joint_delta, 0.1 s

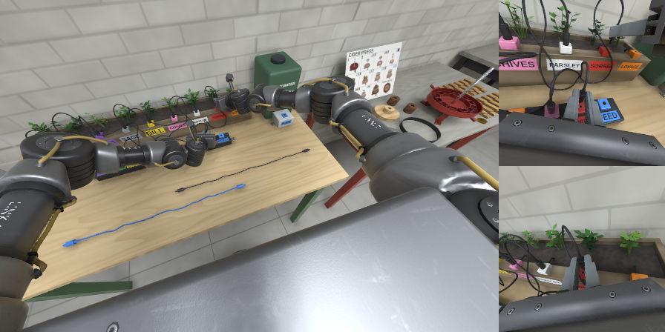R joints 79 19 -103 64 -7 -21 -82, 826 -96 159, 84 35 -42, 39 -92 0, 12. L joints 78 9 -121 80 0 -52 -66, 706 -3 81, 87 -27 -42, -29 -96 0, 12. Torso joints 749. Base. Camera 117 -22 633, 53 -17 -83, -31 -95 0

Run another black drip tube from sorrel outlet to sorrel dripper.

R500500499500500500499488 L500500499501501500499488 B500500500
